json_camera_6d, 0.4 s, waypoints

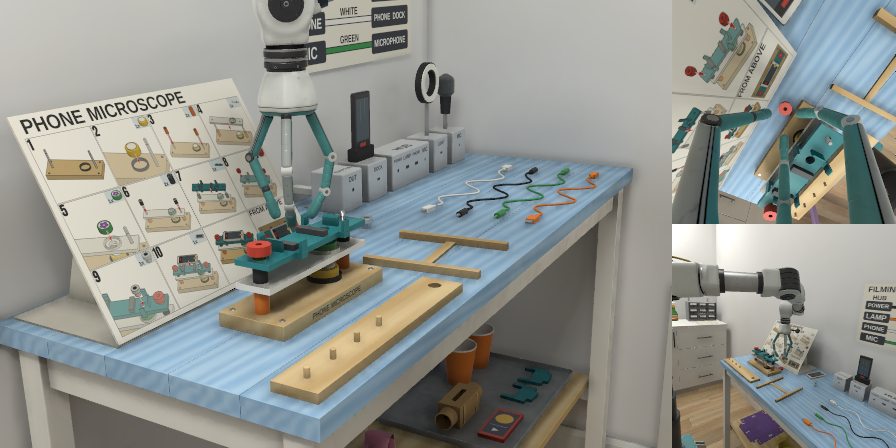R -62 -15 1204, 3 96 27, 85 12 -51, 44, tips 0 -28 199, 25 14 200, -24 14 199. Base. Camera 412, -3 -96 -28
{"arm": {"position": [-0.062, -0.015, 1.204], "rotation": [0.520, -0.249, 0.818, 0.854, 0.117, -0.507], "gripper": 0.044, "thumb": [0.000, -0.028, 0.199], "index": [0.025, 0.014, 0.200], "middle": [-0.024, 0.014, 0.199]}, "base": [0.000, 0.000, 0.000]}

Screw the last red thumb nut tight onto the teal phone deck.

{"arm": {"position": [-0.061, 0.057, 1.227], "rotation": [0.519, -0.249, 0.818, 0.855, 0.120, -0.505], "gripper": 0.043, "thumb": [0.000, -0.028, 0.199], "index": [0.024, 0.014, 0.199], "middle": [-0.025, 0.014, 0.199]}, "base": [0.000, 0.000, 0.000]}
